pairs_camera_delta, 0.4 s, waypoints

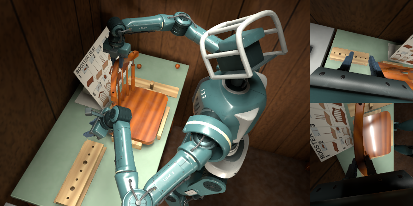R -170 -179 1290, -7 60 79, 95 28 -12, 24. L -255 102 1111, -66 29 69, 30 -75 59, 46. Base. Camera 1302, 7 -61 -79

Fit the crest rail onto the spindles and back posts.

R: position x=-1 y=+6 z=+8 grip=-23 | L: position x=+0 y=+0 z=+0 | base forward=+0 left=+0 turn_left=+0.0
